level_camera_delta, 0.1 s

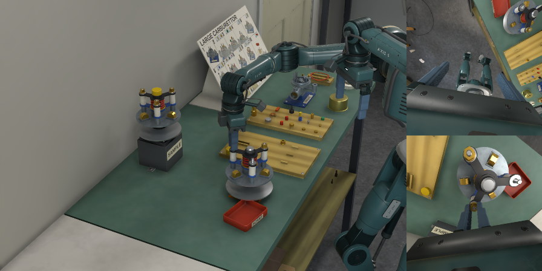R 71 1030 1641, 0 100 0, 22 0 -98, 14. L 377 806 1477, 0 100 0, -30 0 96, 110. Base. Camera 1198, -1 52 85, 100 2 0

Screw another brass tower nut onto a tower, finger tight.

R500500501501559501494 L500500500 B500500500
